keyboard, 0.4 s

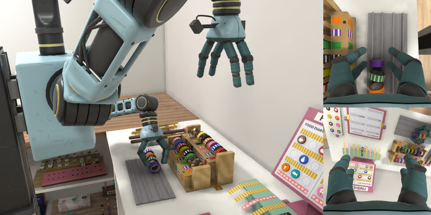R 142 116 604, 0 100 0, -47 0 88, 112, tips 19 -66 131, 19 66 131, -19 66 131, -19 -66 131. L -36 473 842, 13 87 -48, -97 0 -26, 47, tips 19 31 131, 19 -31 131, -19 -32 131, -19 32 131. Base. Camera 532, -1 30 95, 100 3 0

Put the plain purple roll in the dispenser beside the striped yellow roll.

L> f7 x13 thumb 0 -7 0 index 0 8 0 middle 0 8 0 ring 0 -8 0
